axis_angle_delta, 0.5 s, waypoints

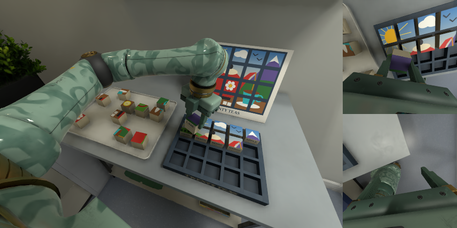R 350 -291 79, 0 0 -100, 0 -100 0, 110. L 497 124 112, -1 1 -100, -30 -95 -1, 45. Base. Head 30 45. Camera 193 41 450, 61 35 -71, 50 -87 0

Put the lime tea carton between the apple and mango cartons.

right position: 0.0 0.0 0.0; rotation: 0.95 -0.32 -0.05 0.1
left position: 4.2 -19.9 -0.5; rotation: -0.01 -0.02 1.00 26.3; gripper: 4.0
